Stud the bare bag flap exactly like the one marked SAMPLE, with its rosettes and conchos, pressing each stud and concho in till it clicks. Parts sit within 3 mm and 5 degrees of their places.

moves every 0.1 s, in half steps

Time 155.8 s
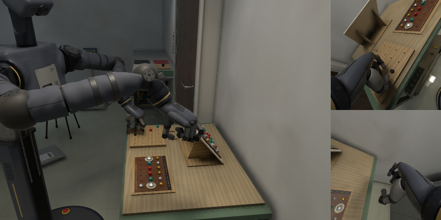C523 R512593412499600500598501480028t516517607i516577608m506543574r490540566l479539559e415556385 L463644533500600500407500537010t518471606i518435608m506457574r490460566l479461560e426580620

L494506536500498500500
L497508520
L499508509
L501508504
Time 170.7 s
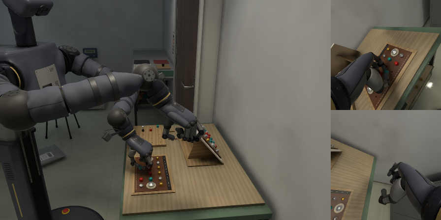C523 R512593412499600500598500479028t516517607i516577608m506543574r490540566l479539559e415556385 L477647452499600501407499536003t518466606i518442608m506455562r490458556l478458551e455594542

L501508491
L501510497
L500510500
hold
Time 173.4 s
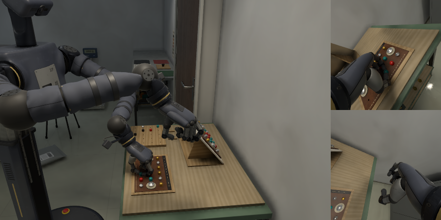C523 R512593412500600500598500479028t516517607i516577608m506543574r490540566l479539559e415556385 L477653451500600500407500536003t517466606i518442607m506455562r490457556l478458551e454596541

L500496500t500503500i500497500
L500488500t500504502i500496500
L499480503t500503500
L500474506t500501500i499497500m500501504r500502503l500501503
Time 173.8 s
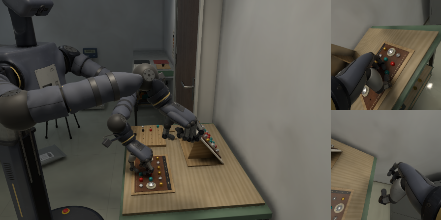C523 R512593412500600500598500479028t516517607i516577608m506543574r490540566l479539559e415556385 L477650451500600500407500536009t517471606i518438607m506455562r490457556l478458551e454595541

L503472514i499497500m500502507r500503504
L504476528m500502507r500502506l501502506
L506484545m500500506
L507490566t500501500m500500505l500500503e508490563
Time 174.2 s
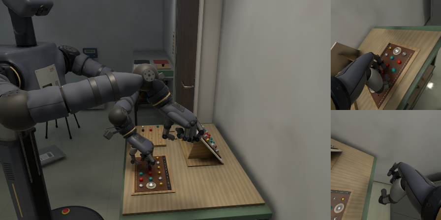C523 R512593412499600500598501480028t516517607i516577608m506543574r490540566l479539559e415556385 L478646457500600500407500536010t517471606i518435607m506457570r490460562l479461556e456593547

L511494581r500500502l500500502e506490581
L512498598m500500502r500500502l500500502e500490594
L513500606r500500502e491490603
L513498610r500500502e484486606
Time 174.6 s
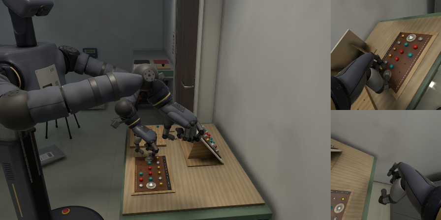C523 R512593412499600500598501480028t516517607i516577608m506543574r490540566l479539559e415556385 L481645477500600500407500536011t517471606i518435607m506457574r490460565l478461559e456591567

L512500608e477484606
L512500608e472480602
L512500608e464478599
L515500610e457474597
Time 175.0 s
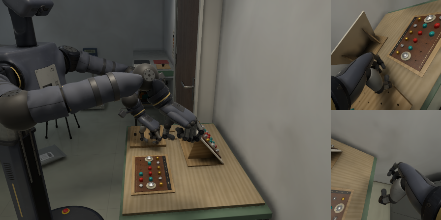C523 R512593412499600500598501480028t516517607i516577608m506543574r490540566l479539559e415556385 L484644501500600500407500536011t517472606i518435607m506457574r490460566l478461559e450587590

L515500610e452472590
L512500608e446472586
L512500608e442468581
L515500610e441462573
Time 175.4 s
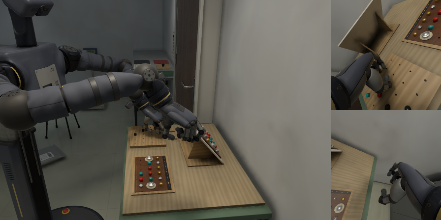C523 R512593412499600500598501480028t516517607i516577608m506543574r490540566l479539559e415556385 L487645525500600500407500536011t517472606i518435607m506457574r490460566l478461559e439581609

L513498606
L511498594
L508500580
L509504559
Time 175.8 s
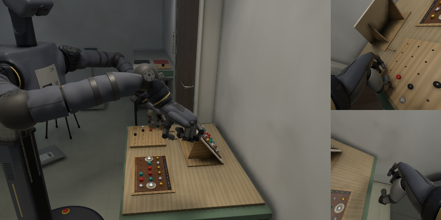C523 R512593412499600500598500480028t516517607i516577608m506543574r490540566l479539559e415556385 L490644545500600500407500536011t517472606i518435607m506457574r490460566l478461559e427574621

L506506540
L503506520
L502508510
L500510504
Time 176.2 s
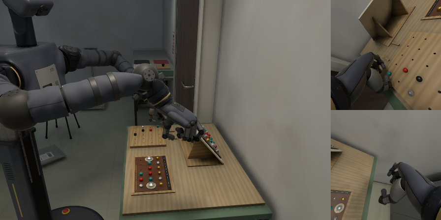C523 R512593412499600500598501479028t516517607i516577608m506543574r490540566l479539559e415556385 L491646551500600500407500536011t517472606i518435607m506457574r490460566l478461559e424573623

L499510503
hold
L499504498
hold
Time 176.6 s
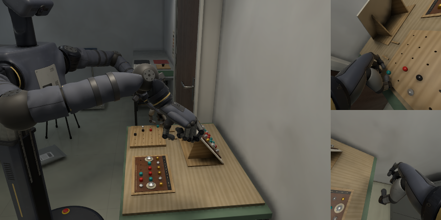C523 R512593412499600500598500479028t516517607i516577608m506543574r490540566l479539559e415556385 L491647552500600500407500536011t517472606i518435607m506457574r490460566l478461559e424573623

hold
hold
L500508500
L501516497t500496501i500504501
L501516497t500495500
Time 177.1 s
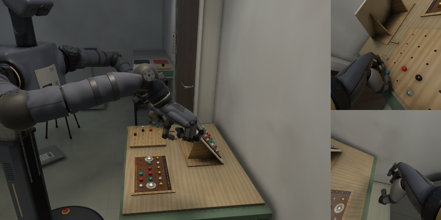C523 R512593412500600500598500479028t516517607i516577608m506543574r490540566l479539559e415556385 L491649551500600500407500536010t517471606i518436608m506457574r490460566l478461559e424574623

L500512500t500496500i501505500
Lt500498500i501506500
Li501505500
Lt500503500i500501500
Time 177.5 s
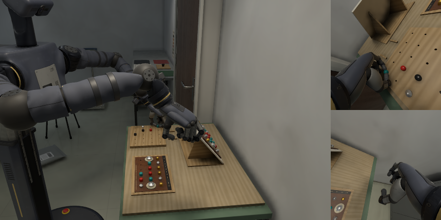C523 R512593412499600500598500479028t516517607i516577608m506543574r490540566l479539559e415556385 L491651551500600500407500536003t517467607i518441609m506457574r490460566l478461559e425575623

Lt500499498i500503497m500500499r500500499
Lt501494497i501506496m500500497r500500497l501500498
Lt501491496i501507496
Lm500500497r500500497l501500497
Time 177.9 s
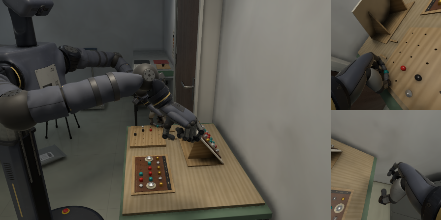C523 R512593412499600500598501479028t516517607i516577608m506543574r490540566l479539559e415556385 L491651551500600500407500536002t518467605i518442607m506457571r490460563l479461558e425575623

L500498500t501491497i502509496m500500497r500500497
L500492500m500500497r500500497l500500498
L500486500m500500497r500500497l500500498
L500478496m500500497r500500497l500499498
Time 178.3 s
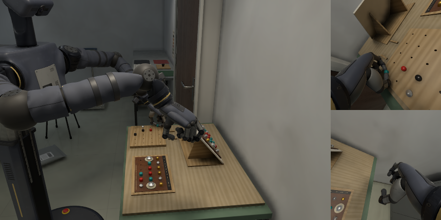C523 R512593412499600500598501479028t516517607i516577608m506543574r490540566l479539559e415556385 L491649551500600500407500536002t518466606i519442608m506457568r490460560l479460555e424574623

L498472488
L497474474m500500497r500499498l500499498
L495482457
L491492440
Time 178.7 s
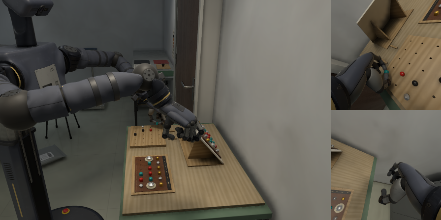C523 R512593412500600500598500479028t516517607i516577608m506543574r490540566l479539559e415556385 L490644546500600500407500536002t518466606i519442608m507456564r490459557l479459552e427574621

L488496426i501510494m500499499r499499499l500499499e544514464
L487500413
L488502402
L484504399m500499499r500499499l500500499
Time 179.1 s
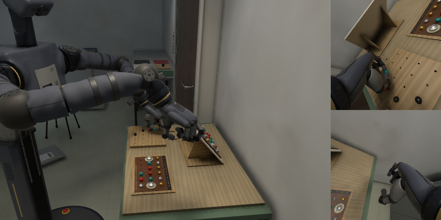C523 R512593412499600500598500479028t516517607i516577608m506543574r490540566l479539559e415556385 L487644527500600500407500536002t518466606i518442608m506456563r490458557l478458552e437579611

L484502399
L484500399e552528421
L485502401e548524416
L487502400e543524414
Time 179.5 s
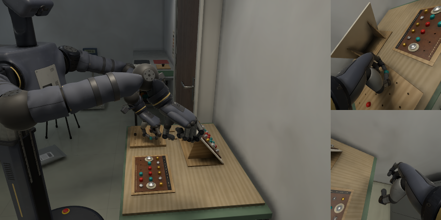C523 R512593412499600500598500479028t516517607i516577608m506543574r490540566l479539559e415556385 L484645505500600500407500536003t518466606i518442608m506455562r490458556l478458551e448586594

L485502401e536524408
L485502401e530522408
L485502401e524520404
L483502402e520516403
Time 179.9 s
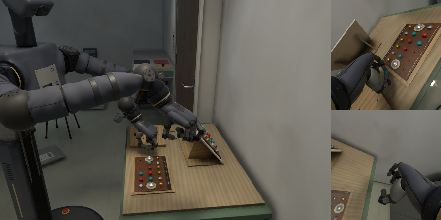C523 R512593412499600500598500479028t516517607i516577608m506543574r490540566l479539559e415556385 L480645484500600500407499536003t518466606i518442608m506455562r490458556l478458551e455591574

L483502402e513512403
L487502413
L488502428
L491504448
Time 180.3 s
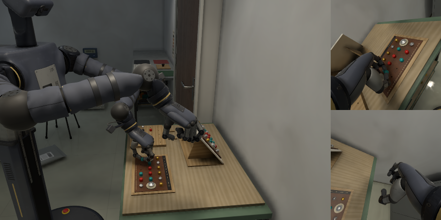C523 R512593412499600500598500479028t516517607i516577608m506543574r490540566l479539559e415556385 L478646466499600501407499536003t518466606i518442608m506455562r490458556l478458551e457593555

L494506466
L498508482
L498508490
L501508497
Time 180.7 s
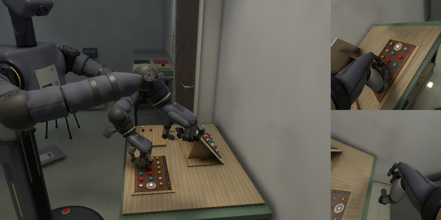C523 R512593412499600500598500479028t516517607i516577608m506543574r490540566l479539559e415556385 L476647459500600500407500536003t518466606i518442608m506455562r490458556l478458551e456595549

L500508500
L498508501
hold
hold
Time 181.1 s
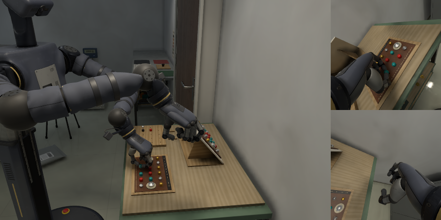C523 R512593412499600500598500479028t516517607i516577608m506543574r490540566l479539559e415556385 L476649459500600500407500536003t518466606i518442608m506455562r490458556l478458551e455595549

L500500500
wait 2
L500506500
L500514500
L500514500
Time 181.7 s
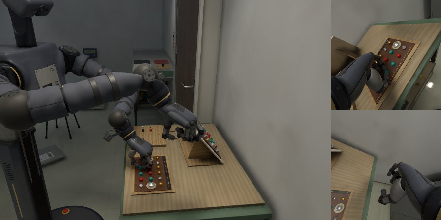C523 R512593412499600500598500479028t516517607i516577608m506543574r490540566l479539559e415556385 L476651459500600500407500536003t518466606i518442608m506455562r490458556l478458551e455596549

L500512500
L500508500
L500504500
hold
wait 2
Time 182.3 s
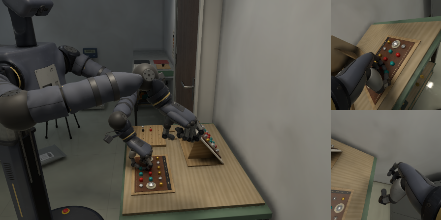C523 R512593412500600500598500479028t516517607i516577608m506543574r490540566l479539559e415556385 L476652459500600500407500536003t518466606i518442608m506455562r490458556l478458551e455597549

L500514500t501489495i503512493r500499500
L498524501t501489494i503512492e497504499
L498524501i500512493
L502522499t503489495
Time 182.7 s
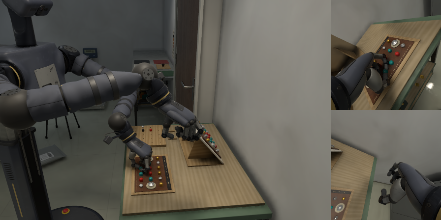C523 R512592413500600500598500480028t516517607i516577608m506543574r490540566l479539559e415556385 L476653459500600499407501536000t515465604i526445605m506455562r490457556l478458551e454597549

hold
hold
hold
L504508505t503493497i498509496
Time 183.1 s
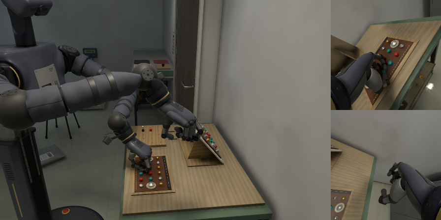C523 R512592412500600500598500479028t516517607i516577608m506543574r490540566l479539559e415556385 L476653458501600499407501536000t515464604i523445605m506455562r490457556l478458551e454597549

L504498505t501498499i499503499
L504494505t500501500i501500500
L504492505t500502501i502499499
L503486503t499504500i501498498
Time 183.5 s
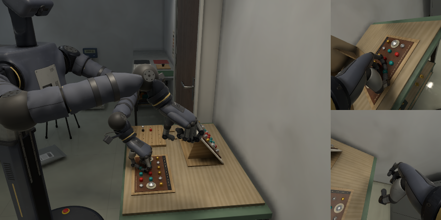C523 R512593412499600500598501479028t516517607i516577608m506543574r490540566l479539559e415556385 L476653459500600500407500536003t515466605i523442607m506455562r490457556l478458551e455597549

L503480503t499504499i501498499
L500476504t500503499i500496500m500501503r500501502l500501501
L500474511t501502500i498496501m500501505r500502504l501502502
L501476525t502501501i497496501m500500506r500501503l501502505
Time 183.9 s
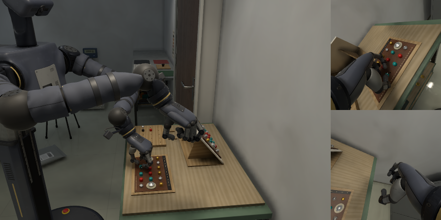C523 R512593412499600500598501480028t516517607i516577608m506543574r490540566l479539559e415556385 L476648460500600500407500536008t515470605i523438606m506456565r490458558l478460552e456595551

L503482542i497497501m500500506r500503504
L505488560t502500501i497498501m500500505r500501505e504486558
L507494576t501500501i497499501m500501505l500500502e500486575
L505498590r500499503e492488588
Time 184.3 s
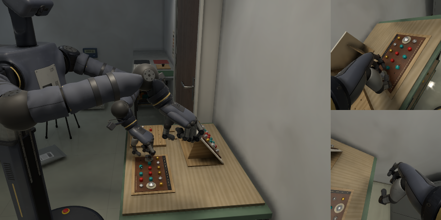C523 R512593412499600500598501480028t516517607i516577608m506543574r490540566l479539559e415556385 L477645470500600500407500536010t517471606i519435607m506456572r490460563l479461556e456592563

L504500597r500500502l500500502e486488595
L504500599r500500502e480486595
L504500599l500500502e472484593
L507500600e466480593
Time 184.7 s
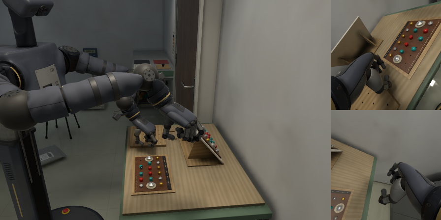C523 R512593412499600500598501480028t516517607i516577608m506543574r490540566l479539559e415556385 L479645494500600500407500536010t517471606i518435608m506457574r490460566l478461558e452589584

L507500600l501500501e459478592
L504498599e454472589
L504498599e450468584
L505500600e446466579
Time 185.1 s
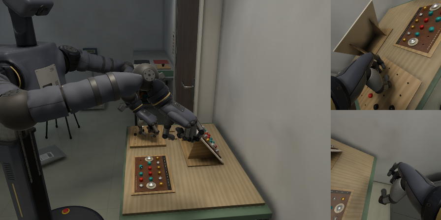C523 R512593412499600500598501480028t516517607i516577608m506543574r490540566l479539559e415556385 L480644516500600500407500536010t517471606i518435608m506457574r490460566l479461559e442583604

L506500598
L506500585
L505500573
L502502552
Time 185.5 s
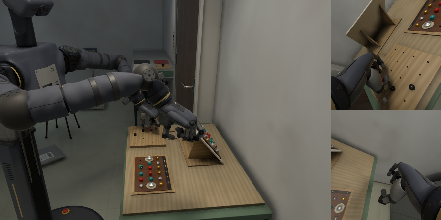C523 R512593412499600500598501480028t516517607i516577608m506543574r490540566l479539559e415556385 L482644535500600500407500536010t517471606i518435608m506457574r490460566l479461559e431577618

L502506535
L501508519
L502508510
L501508504
